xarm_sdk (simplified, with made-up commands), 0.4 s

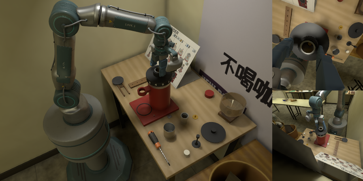R 507 -105 279, -1 1 -100, 16 -99 -1, 69. Base. Camera 206 -814 980, 15 67 -73, 94 -32 -10
arm.set_servo_cartesian([507.0, -105.2, 279.4, -179.4, 0.4, 9.3])
arm.set_gripper_position(654)
base.move(0.0, 0.0, 0.0)

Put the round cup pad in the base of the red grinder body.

arm.set_servo_cartesian([474.0, -61.4, 311.9, -174.6, -0.8, 36.8])
base.move(0.0, 0.2, 0.0)
